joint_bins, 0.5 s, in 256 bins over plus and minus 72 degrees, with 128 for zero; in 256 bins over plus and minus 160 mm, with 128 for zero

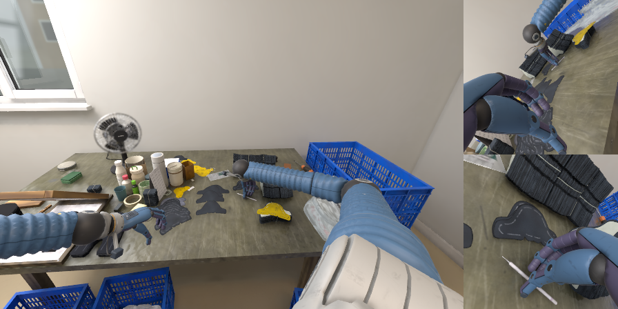R joints 8 72 -16 94 -142 84 -89, 574 -789 15, -3 6 -100, 18 -98 -7, 19, tips 15 24 144, 23 58 142, 6 59 142, -10 60 137. L joints 103 9 -124 101 19 0 79, 595 -269 136, 3 -34 -94, -8 94 -34, 50, tips 15 -9 144, 23 -73 142, 6 -74 142, -10 -74 138. Torso joints 428. Camera 60 -76 707, 59 -67 -45, -75 -66 1

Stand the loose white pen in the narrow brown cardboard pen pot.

128 128 128 128 128 128 128 1 128 136 127 128 122 128 128 122 128 128 121 128 128 128 128 128 128 128 128 110 128 128 128 128 128 128 128 128 128 128 128 128 128
